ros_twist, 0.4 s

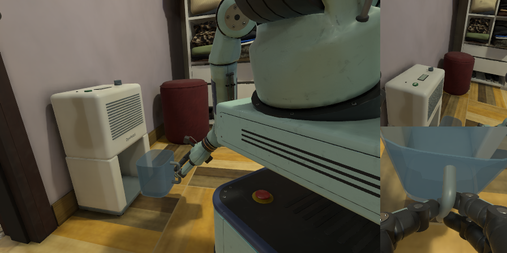R 577 166 147, 54 45 -71, 70 -71 9, 2, tips 0 -16 176, 15 7 178, -15 11 177. L 356 498 712, 88 -48 -7, -46 -87 16, 152, tips 0 92 177, 15 -91 178, -15 -91 178. Camera -120 468 579, 84 -44 -30, -48 -87 -7

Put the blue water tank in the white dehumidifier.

right_twist: {linear: {x: 0.077, y: 0.082, z: -0.017}, angular: {x: -0.04, y: -0.07, z: -0.07}}
right_gripper: {position: 0.000}
right_thumb: {thumb_x: 0.000, thumb_y: 0.000, thumb_z: 0.000}
right_index: {index_x: 0.000, index_y: 0.000, index_z: 0.000}
right_middle: {middle_x: 0.000, middle_y: 0.000, middle_z: 0.000}
left_twist: {linear: {x: 0.000, y: 0.000, z: 0.000}, angular: {x: 0.00, y: 0.00, z: 0.00}}
left_gripper: {position: 0.152}
left_thumb: {thumb_x: 0.000, thumb_y: 0.000, thumb_z: 0.000}
left_index: {index_x: 0.000, index_y: 0.000, index_z: 0.000}
left_middle: {middle_x: 0.000, middle_y: 0.000, middle_z: 0.000}
